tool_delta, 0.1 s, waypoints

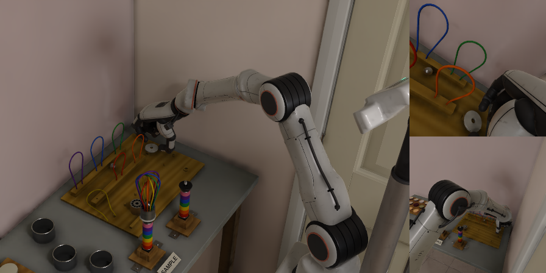R -80 1377 1643, -2 100 2, -82 -2 57, 26, tips 24 33 155, 23 100 157, 9 62 105, -14 57 94, -31 56 84. Base. Camera 1395, 4 63 78, 100 -6 0

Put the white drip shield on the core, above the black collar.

R502505509501501500499t500500500i500500500m500500499r500500500l501500499 B500500500
